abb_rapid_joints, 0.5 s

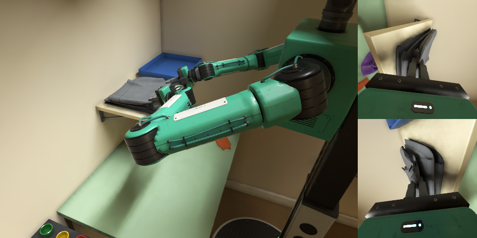R joints 51 39 -71 107 5 -46 -22, 692 -95 412, 84 35 -40, -41 -6 -91, 9. L joints 65 37 -92 113 -3 -71 6, 656 98 412, 91 -10 -40, 41 7 91, 8. Torso joints 934. Base. Camera 63 836 953, 43 -71 -56, -85 -53 2
T_ROB_R: MoveAbsJ [51.3,39.3,-71.0,107.3,5.5,-46.0,-21.9], vmax, fine, tool0;
T_ROB_R: g_MoveTo 8.7;
T_ROB_L: MoveAbsJ [65.3,36.8,-92.3,113.4,-2.8,-71.0,6.5], vmax, fine, tool0;
T_ROB_L: g_MoveTo 7.6;
Set_torso [933.7];
Set_base [0.0,0.0,0.0];

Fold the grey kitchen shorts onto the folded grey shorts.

T_ROB_R: MoveAbsJ [51.2,39.4,-71.0,107.4,5.5,-46.1,-21.9], vmax, fine, tool0;
T_ROB_R: g_MoveTo 29.7;
T_ROB_L: MoveAbsJ [65.3,37.0,-92.3,113.5,-2.8,-70.9,6.5], vmax, fine, tool0;
T_ROB_L: g_MoveTo 27.0;
Set_base [0.0,-0.1,0.0];
